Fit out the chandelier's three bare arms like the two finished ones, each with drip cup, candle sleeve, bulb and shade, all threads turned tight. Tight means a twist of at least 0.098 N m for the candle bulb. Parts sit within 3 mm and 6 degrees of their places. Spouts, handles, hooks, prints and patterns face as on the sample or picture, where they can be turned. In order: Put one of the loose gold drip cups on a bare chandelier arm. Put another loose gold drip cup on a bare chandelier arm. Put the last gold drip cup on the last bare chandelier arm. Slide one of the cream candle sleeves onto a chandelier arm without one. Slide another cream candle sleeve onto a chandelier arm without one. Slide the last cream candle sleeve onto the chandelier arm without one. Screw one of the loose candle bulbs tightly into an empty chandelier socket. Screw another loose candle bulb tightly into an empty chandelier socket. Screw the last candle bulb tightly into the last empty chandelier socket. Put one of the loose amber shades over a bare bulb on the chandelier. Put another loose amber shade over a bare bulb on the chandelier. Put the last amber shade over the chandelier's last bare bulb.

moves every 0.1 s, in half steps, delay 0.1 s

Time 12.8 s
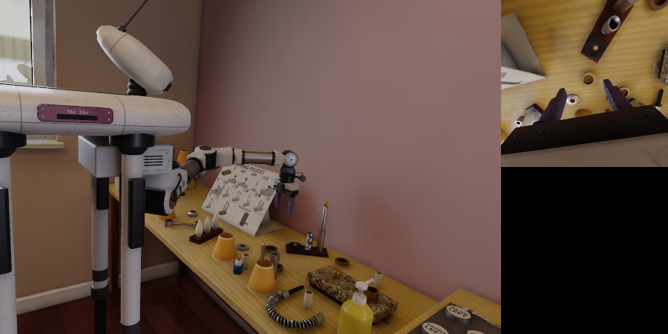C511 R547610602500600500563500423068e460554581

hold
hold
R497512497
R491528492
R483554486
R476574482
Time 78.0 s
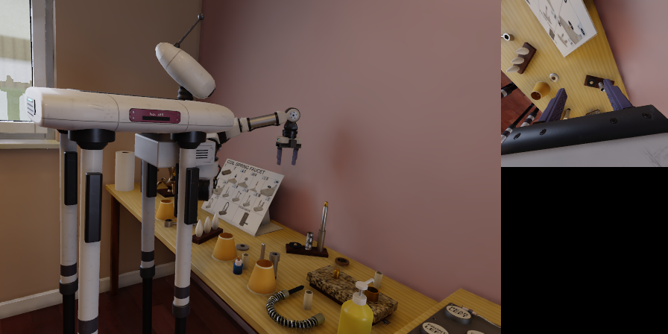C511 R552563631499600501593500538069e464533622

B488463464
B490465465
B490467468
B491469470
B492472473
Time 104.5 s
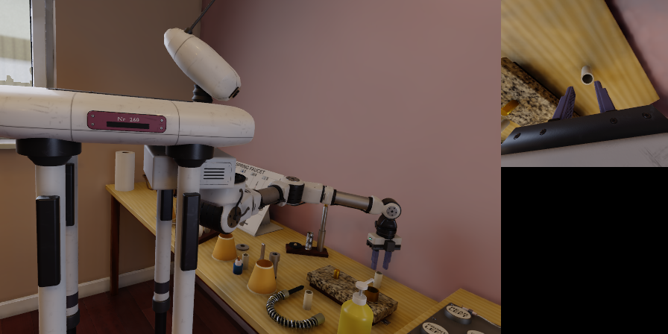C511 R633637535500600501599500517037e544569542

hold
R503504503
R507510508
R509522510
R509532510
R506540505
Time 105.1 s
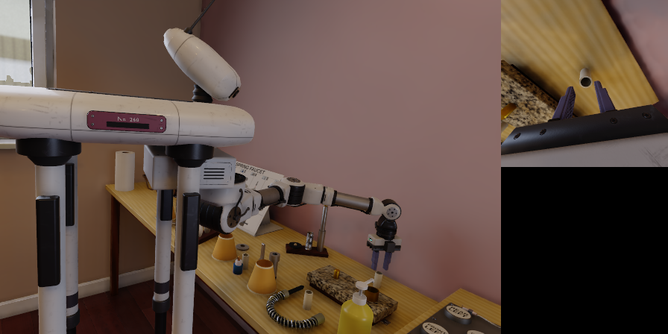C511 R634639536500600501599500517037e544571542

R502542501
R501538502
R501532502
R500522500
R500514500
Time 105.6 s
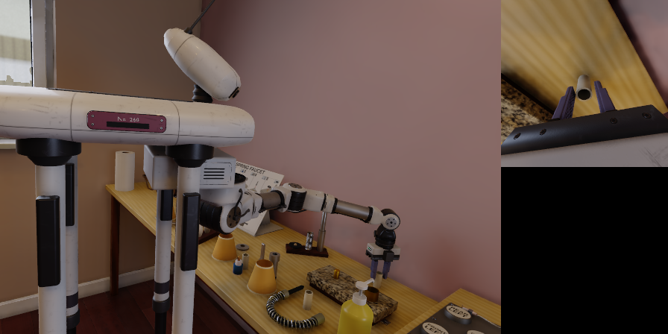C511 R635648537500600501599500516037e546576541

hold
R500502500
hold
R500500500500500500497
R500500500
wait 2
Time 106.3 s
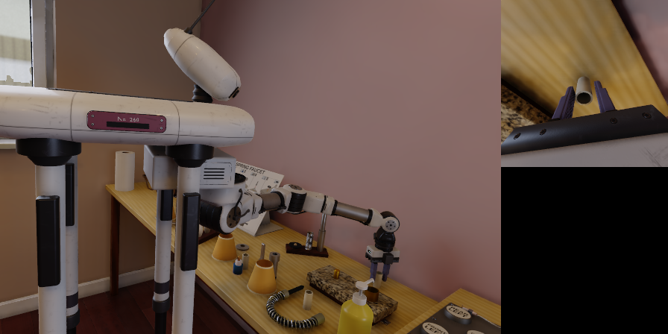C511 R635650537500600501599500516037e546577540

R500500500500500500497
hold
R500500500500500500497
hold
R500500500500500500497
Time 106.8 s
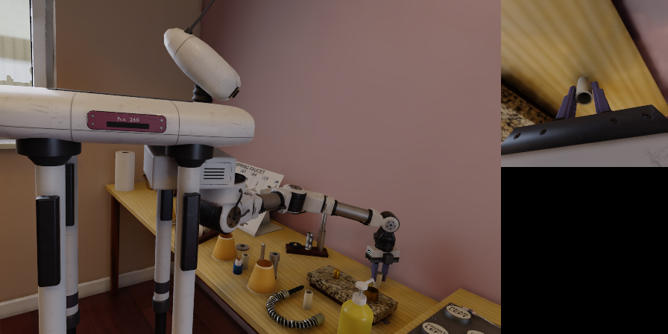C511 R635650537500600501599500516028e546577540

hold
R500500500500500500497
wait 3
R498488499
R494474495
R485450492
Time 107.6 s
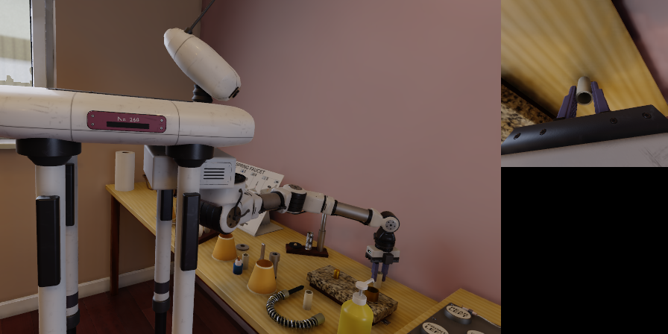C511 R635649537500600501599500516026e546576541

R475430486
R461414480501500502500
R450406477
R443402477
R441402478
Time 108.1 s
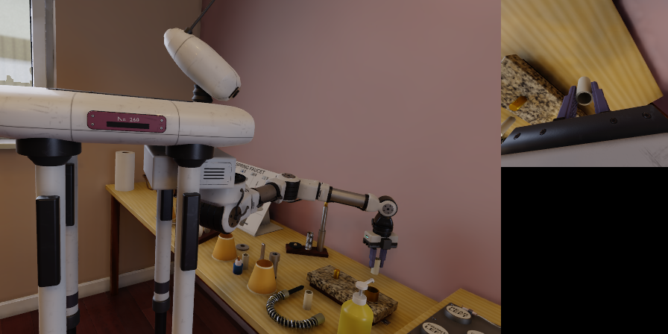C511 R628632533500600501599500517026e539566546

R441404476
R439404476
R439404476501500502500
R441402476
R440402474
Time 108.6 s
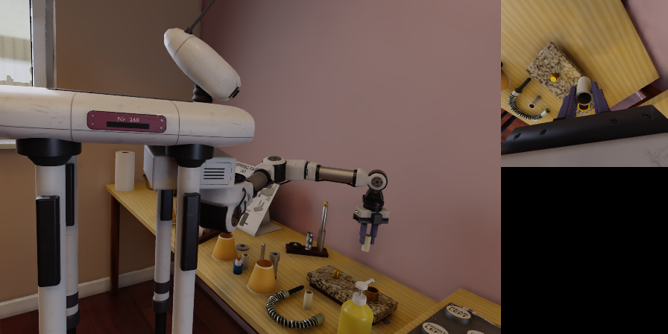C511 R614607527500600501599500517026e526552552

R441402476
R441404476
R441404478
R446412478
R455424480501502502500
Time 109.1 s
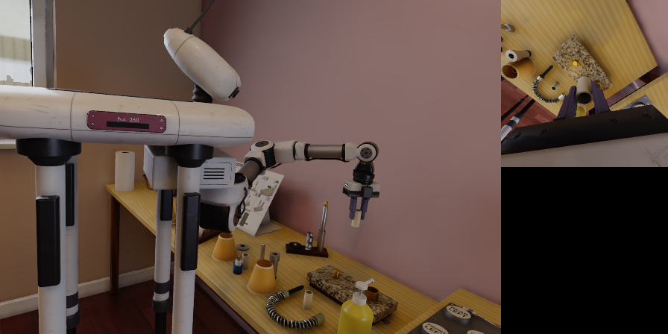C511 R599583521500600501599500517026e516539552

R466444485
R479464492
R489482497
hold
hold
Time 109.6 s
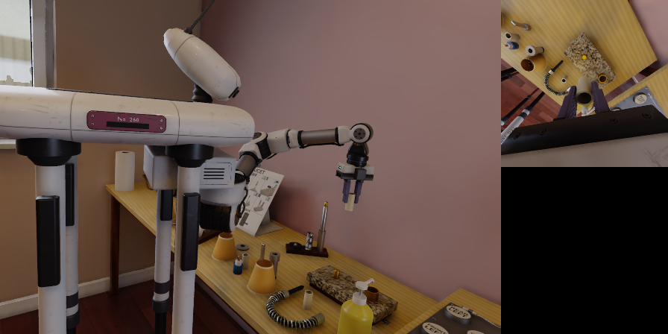C511 R591570518499600502599500516026e511533551

hold
hold
hold
R501502502
hold
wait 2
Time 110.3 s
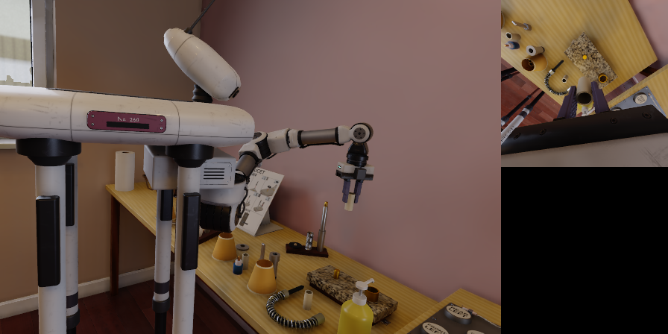C511 R591570519499600501599501516026e511533551

B500501501
B501503502
R500500500 B501505505
B502508507
B503511510
B504514512
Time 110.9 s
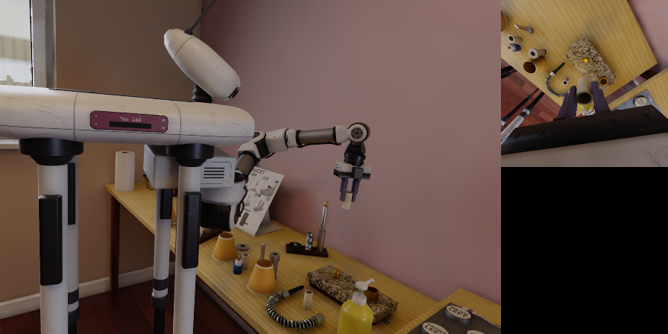C511 R590570523499600502598501517026e509533554

B504517515
B505520518
B506523520
B506525522
B507527524
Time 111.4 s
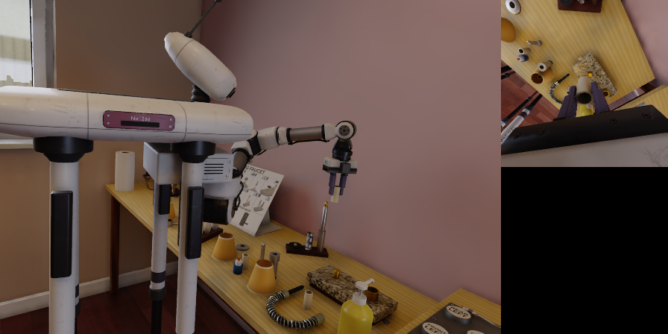C511 R584570542499600501597500523026e502533567

B507530527
B508532529
B508535531
B509537532
B509539534
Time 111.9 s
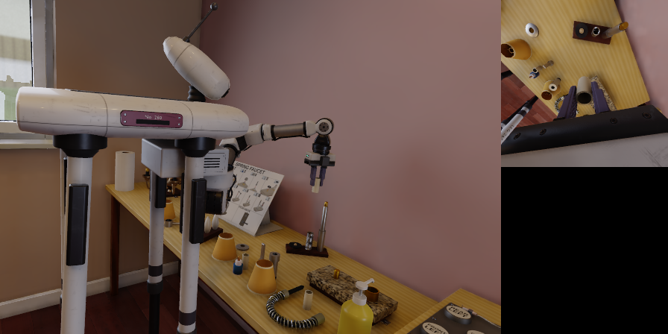C511 R571570573499600501595501533026e488533589

B509540536
B509542538
B510544539
B511545540
B511547541
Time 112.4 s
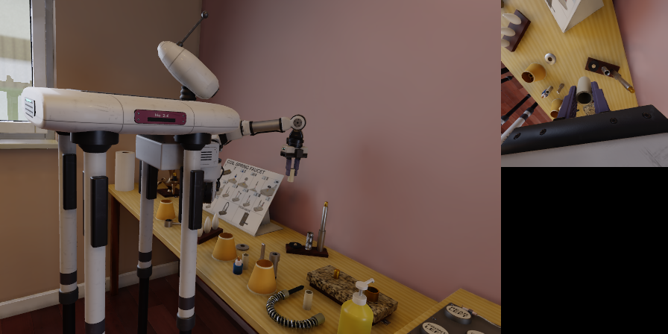C511 R550570611499600501590500545026e466533616

B511548542
B511549543
B511549544
B511550544
B511550544
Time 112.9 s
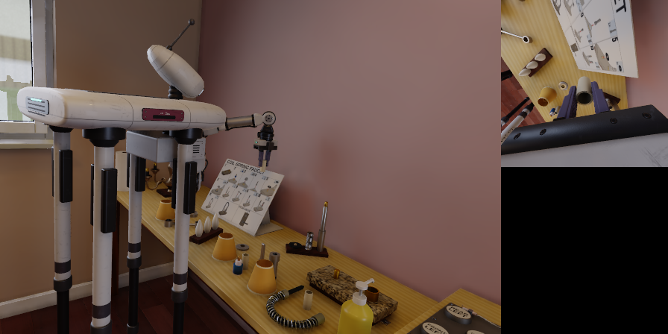C511 R520570652499600501582501557026e436533643

B511550544
B511550545
B511550545
B511550545
B511550544
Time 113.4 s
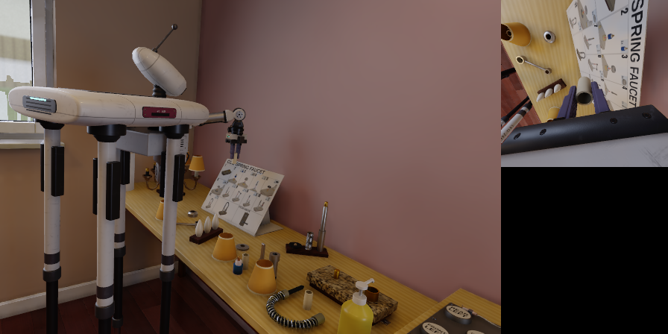C511 R482570688499600501572501569026e401533667

B511549543
B511548542
B511547542
B511546541
B510545540
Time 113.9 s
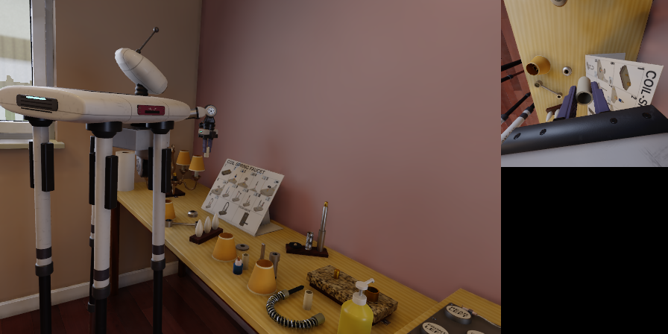C511 R441570718499600500561501579026e364533685

B510544538
B509542537
B509540535
B509537534
B509536532
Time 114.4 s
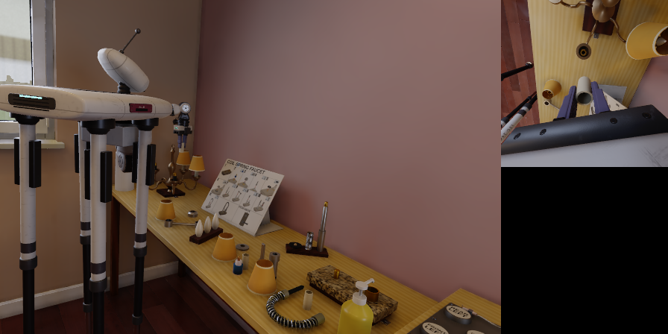C511 R402570738499600500550501587026e329533696

B508534530
B507532527
B507529526
B507526524
B506523522
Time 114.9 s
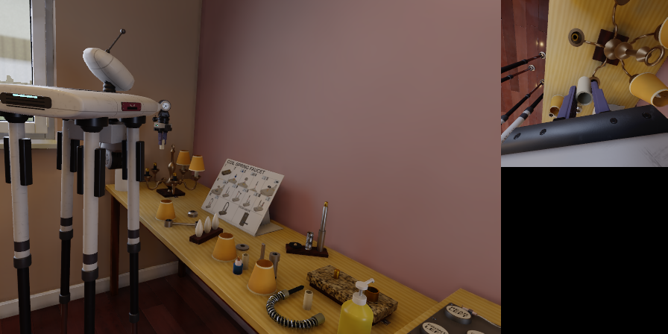C511 R370570750499600500541500591026e301533701

B505521519
B504519516
B504516514
B504513511
B503510509
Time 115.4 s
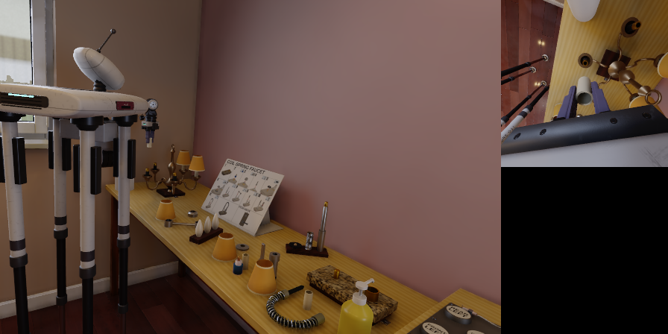C511 R351570756499600500536500593026e283533702

B502507506
B501504504
hold
hold
hold
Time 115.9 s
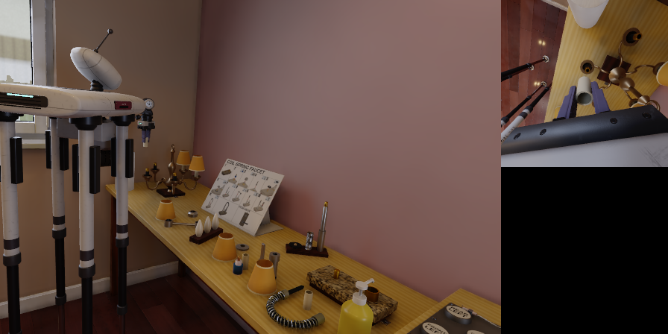C511 R346570757498600500534500594026e278533703

hold
hold
R499506511
R498512521
R497522540
R497530559500502500500
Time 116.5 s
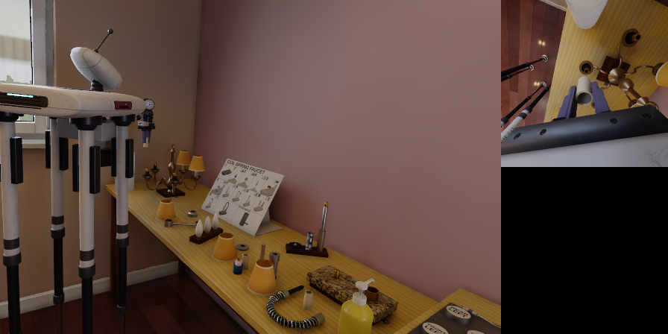C511 R346571759498600500534501594026e278534704

R496540578
R495546589501504498500
R494548593
R495548595
R495548595502502499500
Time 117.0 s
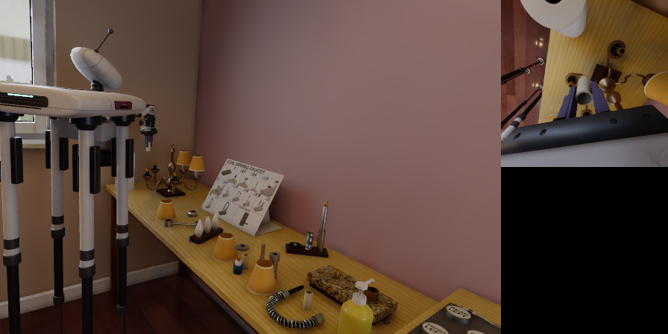C511 R344581778499600500536501593026e285541713

R495548595502504499500
R494544585
R497538574502502499500
R497528553
R497516534
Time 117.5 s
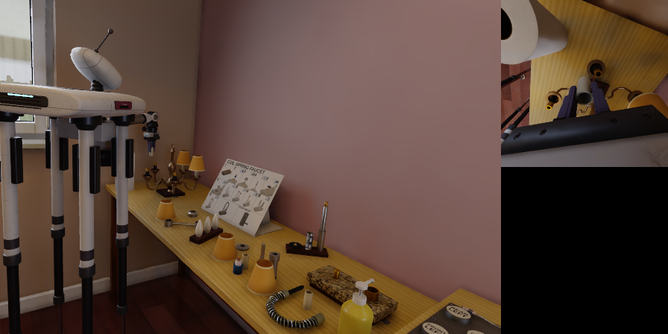C511 R343593799499600500538501593026e298548722

R499506517
R500502506
hold
hold
hold
hold
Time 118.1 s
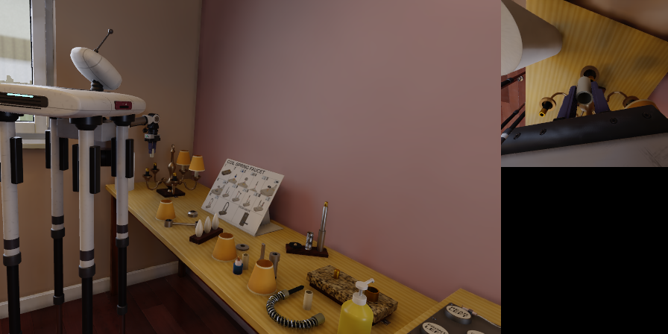C511 R342595804499600500538500592026e301550724

hold
R502498499
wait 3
R504504501
R511508503
R520516505500502500500
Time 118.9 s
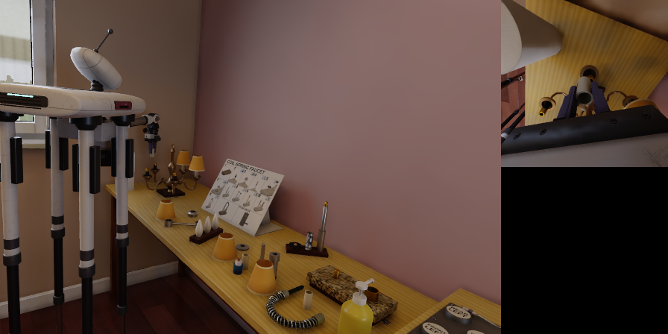C511 R343595804499600500538500592026e301550724

R524522505
R522526504
R518528503
R511528501
R504528501
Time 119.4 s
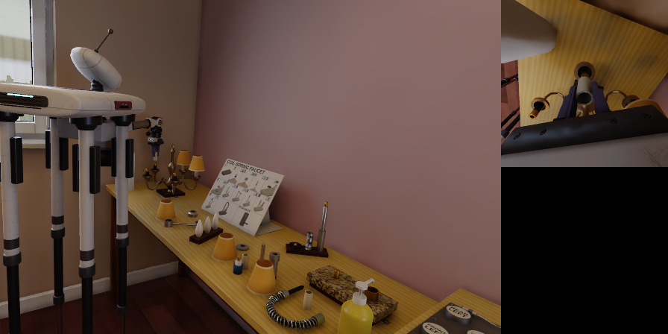C511 R348601805499600500539500592026e304552726

R500524500
R500520500
R500514500
R500510500
hold
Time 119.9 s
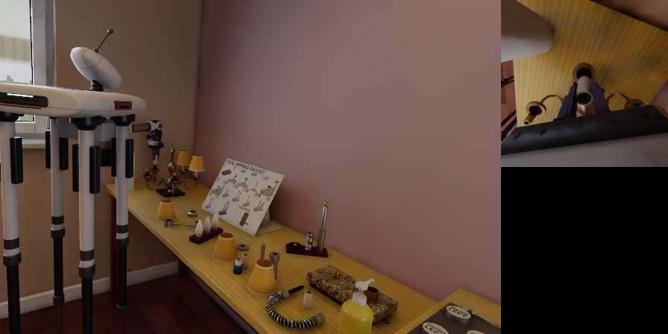C511 R348606805499600500539500592026e304555727

hold
hold
R500510500
R500524500
R500542500
R501550502
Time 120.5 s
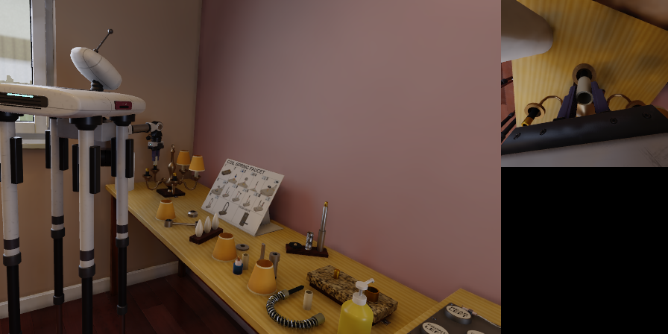C511 R348609805499600500539500592026e303556727

R500550500
R500542500
R500528500
R500516500
hold
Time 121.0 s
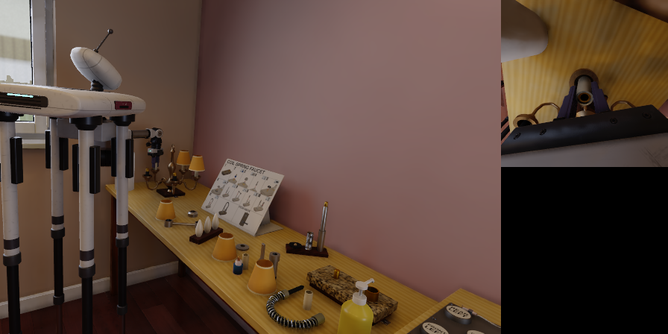C511 R348619805499600500539500592026e302562727

R500504500
hold
hold
R500504500500500500511
hold
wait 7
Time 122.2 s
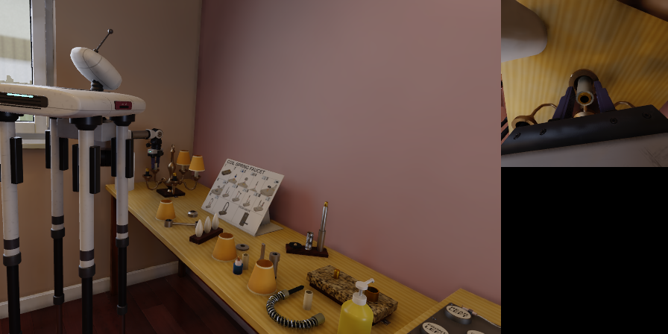C511 R349620805499600500539500592037e302562727

hold
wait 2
R500486500
R500470500
R501442498
R500422492
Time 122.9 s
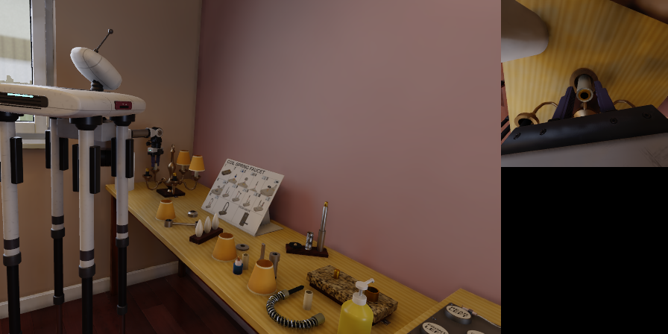C511 R348616805499600501539500592037e302561727

R499400482
R495394470
R495392460
R494394452
R495394447
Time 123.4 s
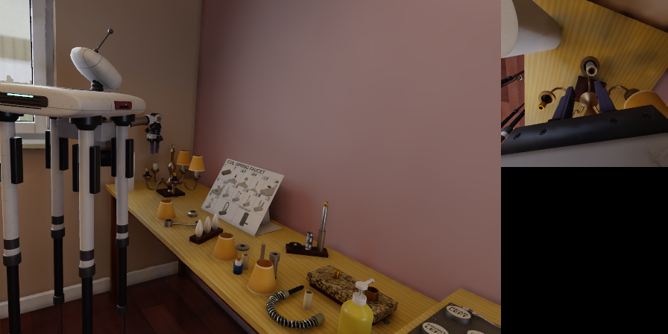C511 R348591799499600501539499592037e300549724

R495396447498500501500
R496404451
R498414457
R497436468
R496460480
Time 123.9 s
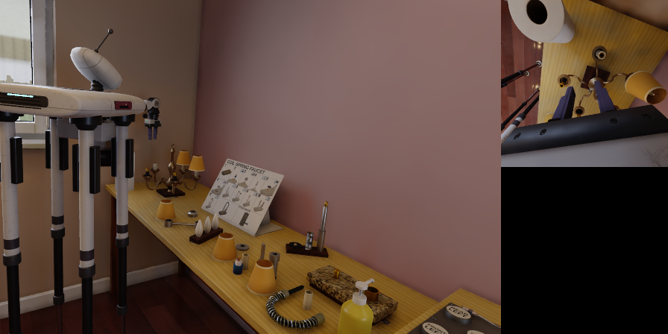C511 R347567787499600501539500592037e296536717

R499482490
hold
hold
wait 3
R498502501
hold
